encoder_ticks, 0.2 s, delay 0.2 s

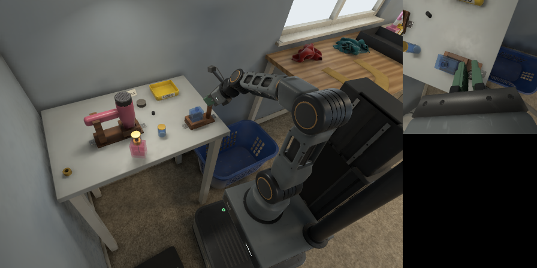R joints 88 -3 122 40 34 117, 145 -422 108, 38 -49 -78, -79 -61 -1, 11. Torso joints 290. Base. Camera 488 230 721, -30 -59 -75, -93 35 9
3045,2012,3442,2500,2440,3377,11,290,0,0,2048

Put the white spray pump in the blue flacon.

3046,1996,3417,2466,2473,3420,8,290,0,0,2048
